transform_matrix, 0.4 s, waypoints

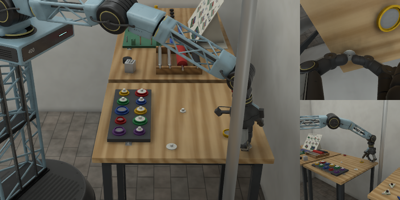R 1031 36 27, 15 11 -98, -11 99 9, 7, tips 0 -17 158, 30 120 161, 0 13 160, -30 119 162. Camera 1299 -1281 934, -39 78 -49, 90 44 0
matrix: -0.983 -0.107 0.151 1.031 -0.091 0.990 0.110 0.036 -0.162 0.094 -0.982 0.027; gripper: 0.007; thumb: 0.000 -0.017 0.158; index: 0.030 0.120 0.161; middle: 0.000 0.013 0.160; ring: -0.030 0.119 0.162

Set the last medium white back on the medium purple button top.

matrix: -0.977 -0.155 0.145 0.971 -0.138 0.984 0.116 0.021 -0.161 0.093 -0.983 0.060; gripper: 0.004; thumb: 0.000 -0.016 0.157; index: 0.030 0.116 0.164; middle: 0.000 0.012 0.159; ring: -0.030 0.116 0.165
